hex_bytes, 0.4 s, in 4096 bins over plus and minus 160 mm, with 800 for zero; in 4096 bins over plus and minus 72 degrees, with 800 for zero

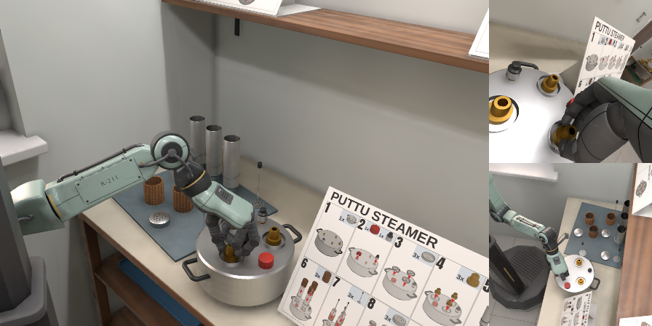R -9 616 723, 0 100 -1, 98 0 -19, 21, tips 18 36 147, 31 76 150, 8 76 149, -14 52 68. Base. Camera 752, 2 49 87, 100 -3 0

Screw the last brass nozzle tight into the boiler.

7F9809803804806522CE980180180E80080E7FF80081280B8007E7856800800800
